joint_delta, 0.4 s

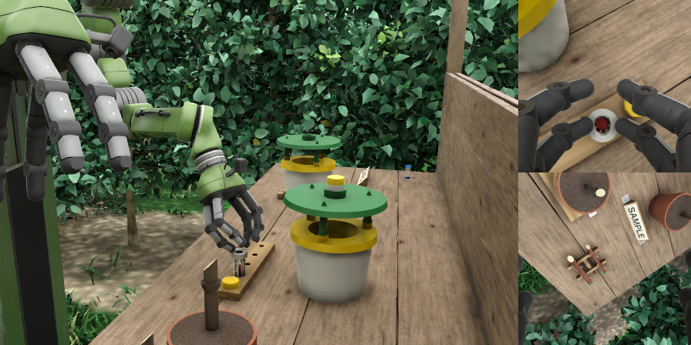R joints 60 -2 81 48 131 133 108, 343 -656 353, 19 -33 -93, 76 -55 35, 126, tips 18 -74 147, 18 74 147, -18 74 147, -18 -74 147. L joints -44 -22 48 70 19 -72 111, 439 -143 92, 42 -39 -82, -68 -73 0, 18, tips 19 17 147, 18 -17 146, -18 -17 146, -18 17 147. Torso joints 807. Base. Camera 540 -1032 453, -8 97 -25, 100 8 0

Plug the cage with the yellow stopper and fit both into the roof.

Ri500500500m500500500 L500497505503502494502503t500504500i500496500m500497500r500504500 B500500500
